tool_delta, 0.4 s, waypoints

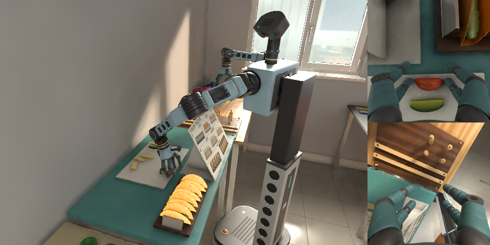R 289 481 1676, 0 100 0, 100 0 8, 53, tips 19 -35 131, 19 35 131, -19 35 131, -19 -35 131. L -42 759 1061, 36 92 -14, -37 0 -93, 69, tips 19 43 131, 19 -43 132, -19 -42 131, -19 42 131. Base. Camera 1629, 0 42 91, 100 -1 0

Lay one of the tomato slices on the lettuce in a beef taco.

R500500500500500500501t500500500i500500500m500500500r500500500 L500500500500500500487t500492500i500506500m500507500r500493500 B500500500
